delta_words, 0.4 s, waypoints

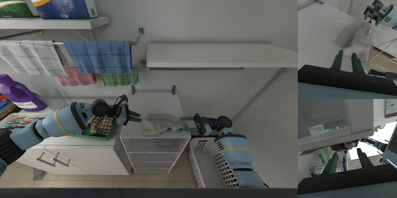R 192 468 304, -100 -1 -1, 1 1 -100, 56. L -58 461 339, 77 61 18, 27 -6 -96, 27. Base. Head 0 43. Camera 1397, 0 68 73, 100 0 0

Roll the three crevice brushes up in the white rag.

R right 9 down 10 near 1 tipaway 0 L right 16 down 7 away 5 cw 6 tipleft 10 B500500500 E499500
